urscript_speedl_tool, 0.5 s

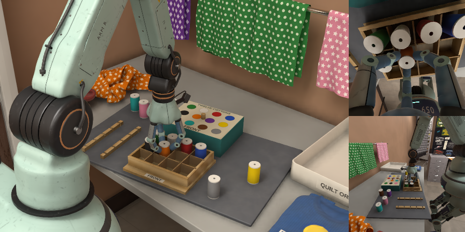R -29 750 1130, 0 100 1, 29 1 -96, 28, tips 0 -22 146, 19 11 146, -19 11 146. Base. Camera 1603, 0 50 86, 100 0 0

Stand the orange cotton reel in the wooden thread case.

speedl(in_tool([0.000, 0.000, 0.000, 0.00, 0.00, 0.00]), a=5)
rq_move(184)
set_thumb([0.000, -0.016, 0.002])
set_index([0.014, 0.008, 0.002])
set_middle([-0.013, 0.008, 0.002])
set_base([0.000, 0.000, 0.000])
